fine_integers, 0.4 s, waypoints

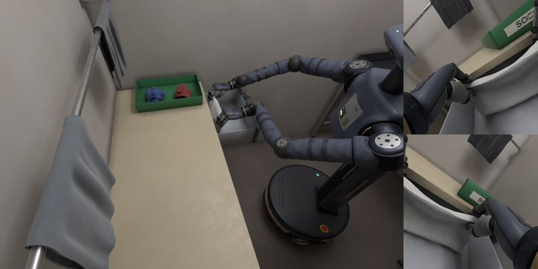R 751 -237 775, 52 31 -80, 72 35 60, 2, tips 16 38 124, 23 56 127, 4 55 126, -12 44 120, -28 49 109. L 666 -59 775, 56 21 -80, -72 -34 -60, 3, tips 15 -36 124, 20 -54 127, 5 -53 126, -13 -46 121, -28 -49 109. Base. Camera 564 767 1636, 16 -63 -76, -97 -24 0
75142,-23689,77503,14331,23234,8097,250,1610,3794,12439,2258,5569,12661,420,5518,12618,-1175,4370,11981,-2767,4860,10939,66642,-5867,77466,-21668,13956,-5116,279,1512,-3572,12422,2030,-5415,12666,522,-5288,12618,-1256,-4591,12075,-2767,-4887,10949,0,0,0

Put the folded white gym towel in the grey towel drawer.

70834,-25818,72725,15551,25008,5051,0,1971,7448,10539,1889,3243,11572,477,4305,12004,-1136,4363,11953,-2769,4926,10935,62176,-7950,72665,-23927,15286,-3485,0,1933,-7174,10589,1852,-3065,11544,504,-4038,11950,-1145,-4259,11951,-2758,-4884,10950,0,0,1
